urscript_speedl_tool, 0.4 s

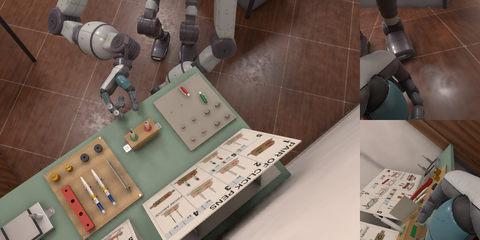R -172 987 394, 54 5 -84, -84 0 -54, 17, tips 21 32 154, 23 84 155, 9 54 93. L 15 1770 819, 36 93 -6, -15 -1 -99, 0, tips 24 -46 133, 28 -65 136, 9 -55 85. Base. Camera 1838, 0 94 34, 100 0 0

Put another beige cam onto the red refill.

speedl(in_tool([0.000, 0.000, 0.000, 0.00, 0.00, 0.00]), a=5) # right
rq_move(219) # right
set_thumb([0.000, 0.000, 0.000]) # right
set_index([0.000, 0.000, 0.000]) # right
set_middle([0.000, 0.000, 0.000]) # right
speedl(in_tool([0.033, 0.002, -0.083, 0.00, 0.00, 0.00]), a=5) # left
rq_move(254) # left
set_thumb([0.000, 0.000, 0.000]) # left
set_index([0.000, 0.000, 0.000]) # left
set_middle([0.000, 0.000, 0.000]) # left
set_base([0.000, 0.000, 0.000])
